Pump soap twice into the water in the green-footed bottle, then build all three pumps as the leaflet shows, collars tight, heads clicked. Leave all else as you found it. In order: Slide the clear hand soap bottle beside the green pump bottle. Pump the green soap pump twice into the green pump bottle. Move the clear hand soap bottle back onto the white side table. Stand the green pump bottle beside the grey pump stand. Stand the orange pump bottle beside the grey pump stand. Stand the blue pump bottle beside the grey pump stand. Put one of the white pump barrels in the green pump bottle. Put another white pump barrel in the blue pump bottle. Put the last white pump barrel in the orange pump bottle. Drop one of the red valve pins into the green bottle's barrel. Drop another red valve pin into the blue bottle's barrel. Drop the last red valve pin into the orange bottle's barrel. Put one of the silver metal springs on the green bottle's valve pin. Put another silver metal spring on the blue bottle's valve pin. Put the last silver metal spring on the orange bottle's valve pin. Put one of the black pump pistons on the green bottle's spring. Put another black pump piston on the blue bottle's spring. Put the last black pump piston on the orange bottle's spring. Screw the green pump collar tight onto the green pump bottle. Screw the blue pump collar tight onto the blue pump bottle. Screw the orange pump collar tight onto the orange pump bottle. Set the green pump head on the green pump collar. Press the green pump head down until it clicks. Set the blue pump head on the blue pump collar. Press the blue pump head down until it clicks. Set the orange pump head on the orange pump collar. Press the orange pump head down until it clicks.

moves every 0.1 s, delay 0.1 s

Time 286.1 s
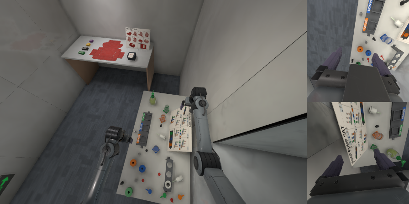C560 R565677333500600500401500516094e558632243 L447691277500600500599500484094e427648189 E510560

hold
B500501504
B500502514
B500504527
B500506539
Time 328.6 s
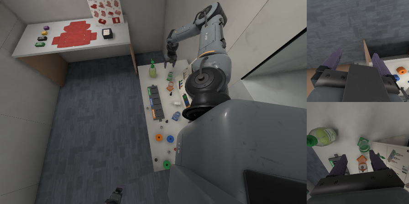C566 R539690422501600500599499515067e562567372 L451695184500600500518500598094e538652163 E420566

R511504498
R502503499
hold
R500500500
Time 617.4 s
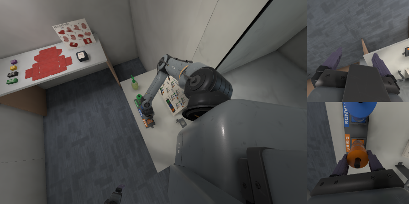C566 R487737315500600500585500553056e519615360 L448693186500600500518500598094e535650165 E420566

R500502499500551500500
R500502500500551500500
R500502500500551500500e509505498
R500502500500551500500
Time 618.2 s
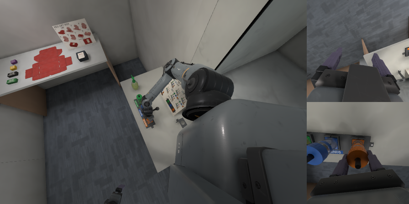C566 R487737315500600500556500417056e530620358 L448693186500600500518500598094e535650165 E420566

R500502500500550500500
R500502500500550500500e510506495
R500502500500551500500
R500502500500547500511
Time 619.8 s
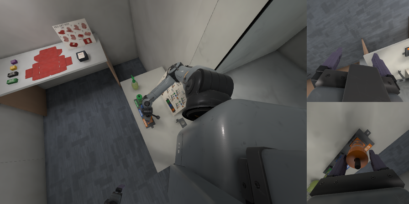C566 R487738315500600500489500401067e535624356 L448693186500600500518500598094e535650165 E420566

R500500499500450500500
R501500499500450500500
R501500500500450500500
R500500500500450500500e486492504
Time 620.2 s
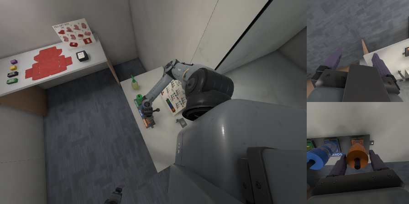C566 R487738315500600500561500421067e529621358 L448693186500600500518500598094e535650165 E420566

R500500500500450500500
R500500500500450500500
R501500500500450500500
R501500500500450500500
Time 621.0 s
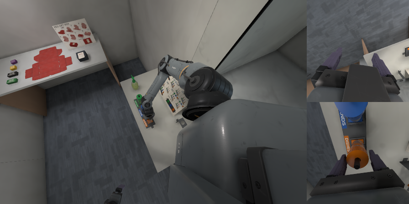C566 R487738315500600500581500559067e519615360 L448693186500600500518500598094e535650165 E420566

R500500500500450500500
R501500500500450499500
R500500501500450500500
R499500501500450500500
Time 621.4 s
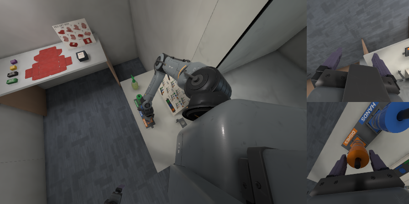C566 R487738315500600500507500600067e512611361 L448693186500600500518500598094e535650165 E420566

R501500501500449500500
R500500500500449500500e484492498
R500500500500450500500
R499499500500451500500
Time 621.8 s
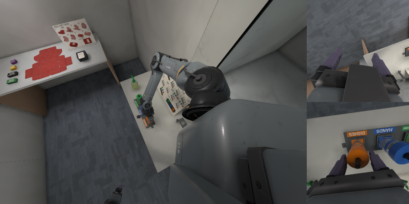C566 R488738316500600500442500581067e507609360 L448693186500600500518500598094e535650165 E420566

R500500500500450500500
R499500500500450500500
R499500501500453500500
R500500500500471500500
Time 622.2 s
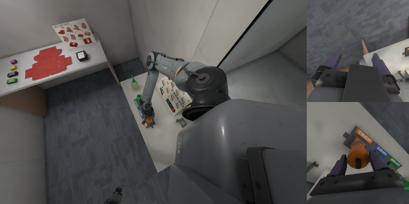C566 R487738316500600500402500518067e501606359 L448693186500600500518500598094e535650165 E420566

R500500500
hold
R500500500500500500493
hold
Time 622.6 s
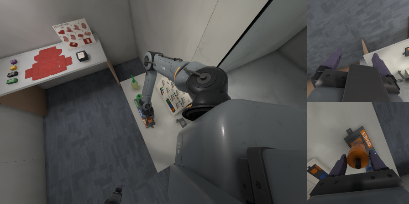C566 R487738316500600500400500493067e498605358 L448693186500600500518500598094e535650165 E420566

hold
hold
R500500500500500500493
hold
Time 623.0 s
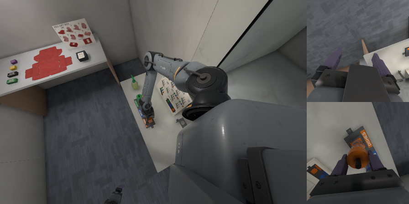C566 R487738316500600500400500493060e498605358 L448693186500600500518500598094e535650165 E420566

R500500500500500500493
hold
R500500500500504500500
R500500500500521500500
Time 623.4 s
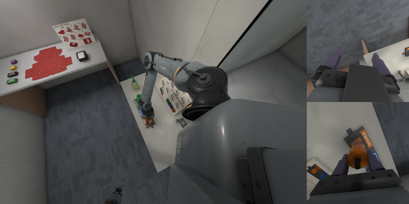C566 R487738316500600500400500492056e498605358 L448693186500600500518500598094e535650165 E420566

R500500499500540500500
R500500499500548500500e513505504
R501500499499549500500
R501500499499550500500
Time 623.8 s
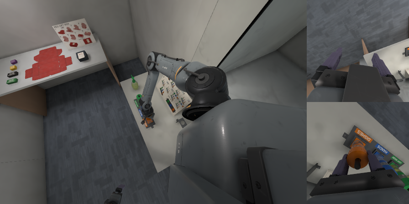C566 R487738316500600501409500542056e503607359 L448693186500600500518500598094e535650165 E420566

R501500499499550500500
R500500499500549500500
R500501499500549500500
R501501499499550500500
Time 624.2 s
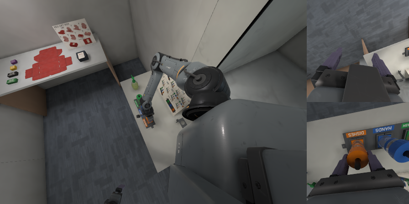C566 R487738316500600501463499593056e510610360 L448693186500600500518500598094e535650165 E420566

R501500499499550501500
R500500498500549500500e510505500
R500500498499549500500
R500500499499549500500
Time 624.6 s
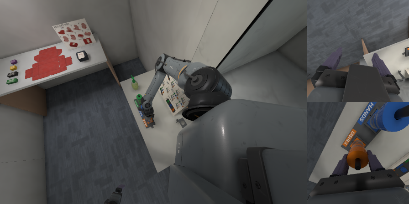C566 R487738315500600501538499593056e515613360 L448693186500600500518500598094e535650165 E420566

R500500499499550500500
R499501499499550500500
R499501499499549500500
R499500499500549500500e508505498
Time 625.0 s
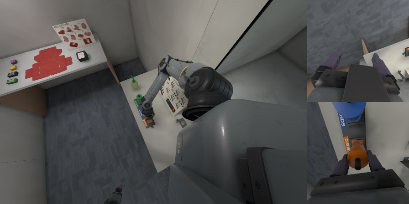C566 R487738315500600501591500541056e521616360 L448693186500600500518500598094e535650165 E420566

R499500499500550500500
R499500499499550500500
R500500499499549501500
R500500499500549501500
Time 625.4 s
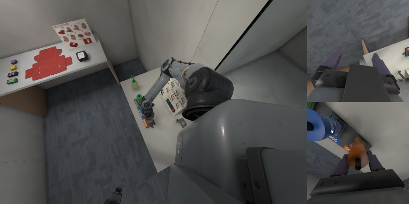C566 R487738315500600501594500466056e525619359 L448693186500600500518500598094e535650165 E420566

R499501499500550500500
R499501500499550500500e509505497
R500501500499549501500
R500500500499549501500
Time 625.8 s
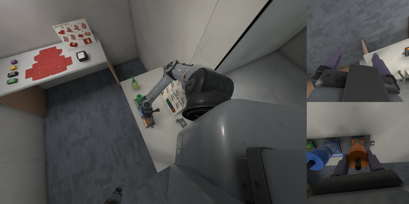C566 R487739315500600501545501411056e530622357 L448693186500600500518500598094e535650165 E420566

R499500500500548500500
R499501500500542500500
R501501500499536500500
R503501500499528499500
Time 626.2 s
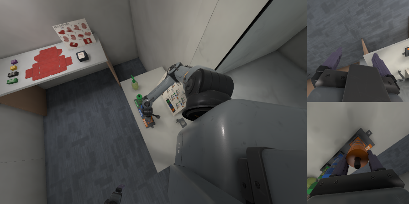C566 R486739316499600501481501402057e535625355 L448693186500600500518500598094e535650165 E420566

R501501499499522500500e503502498
R500501499499515500504
R500500499500509500500
hold
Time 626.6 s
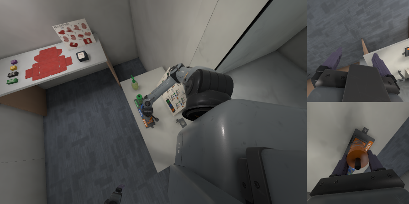C566 R487739316500600500455500411057e537625354 L448693186500600500518500598094e535650165 E420566

hold
hold
hold
hold
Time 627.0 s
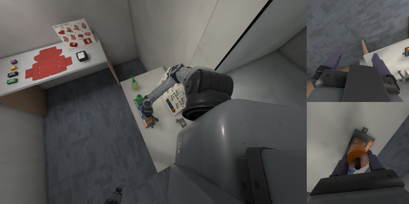C566 R487739316500600501454501411057e537626354 L448693186500600500518500598094e535650165 E420566

R500500500499519500500
R500500500499532500500
R501501499500524500500
hold
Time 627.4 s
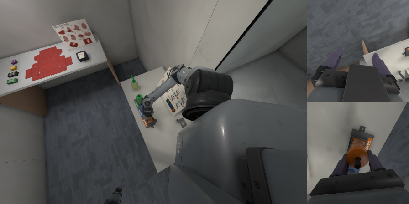C566 R487739316500600500435500424056e539627353 L448693186500600500518500598094e535650165 E420566

hold
R500501499499504500512
hold
hold
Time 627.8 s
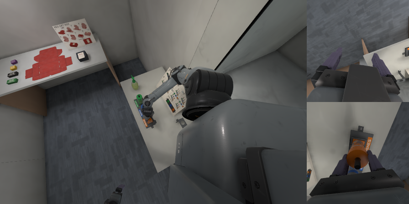C566 R487739316500600500431501427056e540627353 L448693186500600500518500598094e535650165 E420566

hold
hold
hold
hold
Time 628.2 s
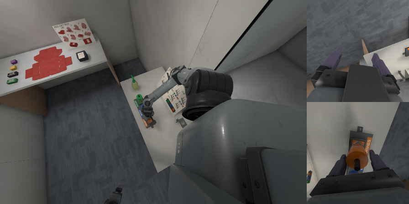C566 R487739316500600500429500429068e540627353 L448693186500600500518500598094e535650165 E420566

hold
R500488501
R500476501
R500469501501500500500
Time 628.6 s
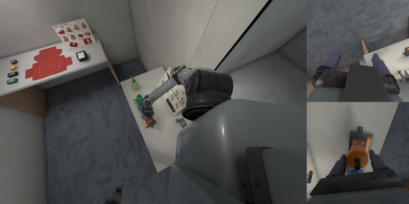C566 R487737315500600500429500430068e540626354 L448693186500600500518500598094e535650165 E420566

R501467499500500500493
R504472497500498500500
R508480495500495499500
R515490489500491498500
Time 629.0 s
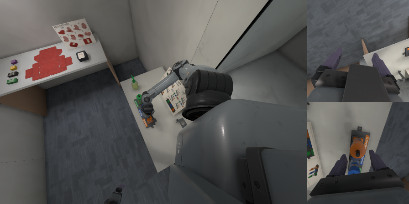C566 R488722315500600500430500428067e542620359 L448693186500600500518500598094e535650165 E420566

R521499486500488498493
R527505483499485498500e505498502
R530506480499482499492
R531506479499481499500
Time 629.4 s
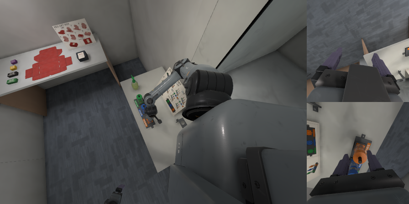C566 R498722308502600500446501416047e544620359 L448693186500600500518500598094e535650165 E420566

R533507479499482498500
R532507480500481498500
R532507480500481498500
R532506479499482498500
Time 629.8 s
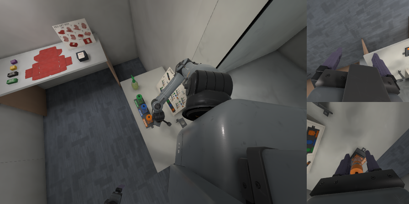C566 R510724300505600500470502405046e547620358 L448693186500600500518500598094e535650165 E420566

R532506479499482498500
R532507479499481498500
R532507479499481498500e500506495
R531506480500482498500e497507494
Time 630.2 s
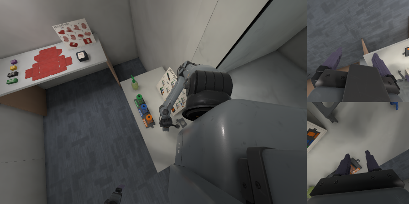C566 R525727291508600501498501400046e550622356 L448693186500600500518500598094e535650165 E420566

R531506480500482498500
R532507479500481498500
R532507480501481498500
R531506479501481499500
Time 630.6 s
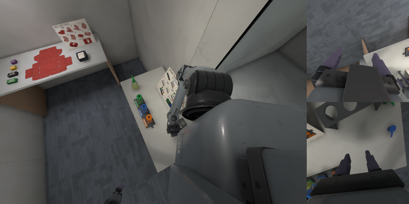C566 R539730282510599503527501404046e549626353 L448693186500600500518500598094e535650165 E420566

R531506479501482499500
R531506480501482498500
R531507481501481498500
R532507480501481498500
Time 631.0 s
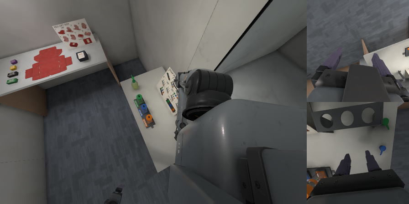C566 R553733272511599508553501415046e543633346 L448693186500600500518500598094e535650165 E420566

R531506480501482498500
R531506480501482499500
R531506480501481499500
R531508480501481498500
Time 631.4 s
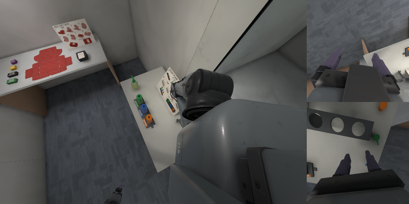C566 R568737262509599514577501437046e536644330 L448693186500600500518500598094e535650165 E420566

R531511481502482498500
R527519483501485498500
R522526485501487498500e507511464
R516532490501490499500e507509466
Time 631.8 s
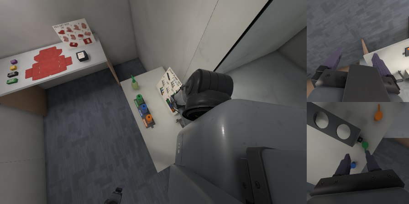C566 R580742255508598517590500457046e539648318 L448693186500600500518500598094e535650165 E420566

R511534492500494500500
R508527496500496500500
R505519497500497499500
R502511498
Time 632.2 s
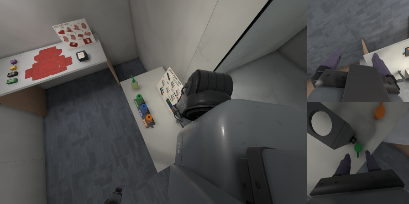C566 R585756251506598519595501467046e542652305 L448693186500600500518500598094e535650165 E420566

R500505499500500500500
hold
hold
hold
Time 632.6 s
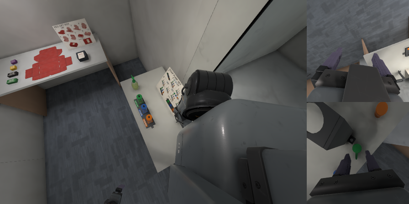C566 R586759251506598519595500469046e543652302 L448693186500600500518500598094e535650165 E420566

hold
R500506501
R501512501500499500500
R502513502
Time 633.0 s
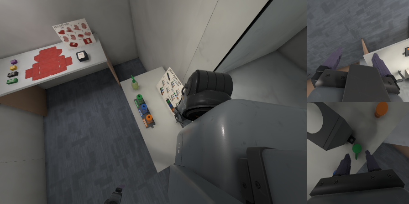C566 R586760251506598519595500469046e543652301 L448693186500600500518500598094e535650165 E420566

R502511504
R502510507
R502508507
hold
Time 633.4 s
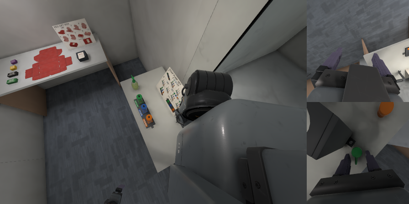C566 R587765253506598520595500469046e545652299 L448693186500600500518500598094e535650165 E420566

R500501501
R500500500500500500492
R500500500
R500500500500500500492
